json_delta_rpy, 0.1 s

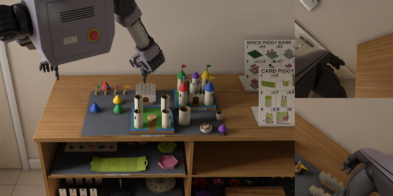R 422 -558 115, 0 1 -100, 86 -51 0, 54, tips 15 12 124, 24 81 125, 5 81 125, -11 40 66, -27 38 59. L 616 -96 184, 0 0 -100, -100 0 0, 96, tips 15 12 123, 26 -105 124, 5 -106 125, -16 -106 122, -40 -102 103. Base. Camera -1389 497 1251, 74 -44 -52, -51 -86 -1

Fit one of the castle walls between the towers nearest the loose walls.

{"right": {"position": {"x": 1.0, "y": -0.6, "z": -0.5}, "grip": 0.56}}
